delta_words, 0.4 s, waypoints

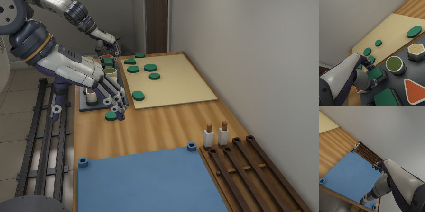R -136 309 500, 0 100 0, 98 0 21, 96, tips 15 -12 123, 21 106 124, 4 106 125, -13 107 122, -28 104 102. L -217 508 1235, 1 100 -1, -98 0 -20, 29, tips 15 -25 124, 24 -69 125, 6 -69 125, -10 -42 56, -22 -42 51. Base. Camera 582, 0 51 86, 100 1 0

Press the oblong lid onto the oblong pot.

R right 0 L down 12 close 15t505460482i498521493m499521491r500500500l501500500 B500500500
